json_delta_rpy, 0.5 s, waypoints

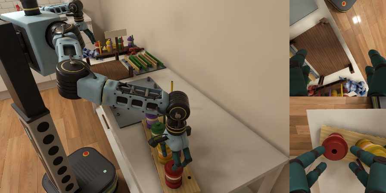R 92 -729 156, 0 0 -100, 39 92 0, 46, tips 19 -31 131, 19 31 131, -19 31 131, -19 -31 131. L 395 232 297, 4 3 -100, -62 78 0, 112, tips 19 66 131, 19 -66 131, -19 -66 131, -19 66 131. Base. Camera -285 -974 707, 60 58 -55, 68 -73 -5

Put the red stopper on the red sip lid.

{"right": {"position": {"x": 71.1, "y": 93.8, "z": 35.5}, "rotation": {"roll": -0.1, "pitch": -0.4, "yaw": -0.1}, "grip": 0.25, "thumb": {"thumb_x": -0.3, "thumb_y": 8.8, "thumb_z": 0.1}, "index": {"index_x": 0.0, "index_y": -9.7, "index_z": 0.0}, "middle": {"middle_x": 0.0, "middle_y": -9.1, "middle_z": 0.1}, "ring": {"ring_x": 0.0, "ring_y": 9.9, "ring_z": 0.0}}, "left": {"position": {"x": 0.1, "y": -0.5, "z": 0.1}, "rotation": {"roll": -0.1, "pitch": 0.0, "yaw": 0.0}}, "base": {"forward": 0.1, "left": 0.5, "turn_left": 0.0}}
